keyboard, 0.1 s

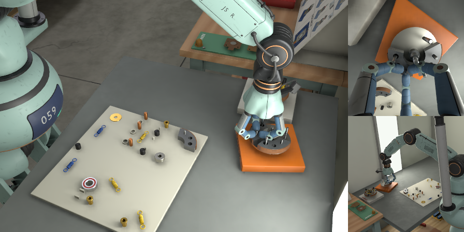R 199 662 667, -1 100 1, -4 1 -100, 12, tips 0 -14 132, 12 7 132, -12 7 132. Base. Camera 717, 0 67 74, 100 0 0

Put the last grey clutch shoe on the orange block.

> r7 z2 thumb 0 -2 1
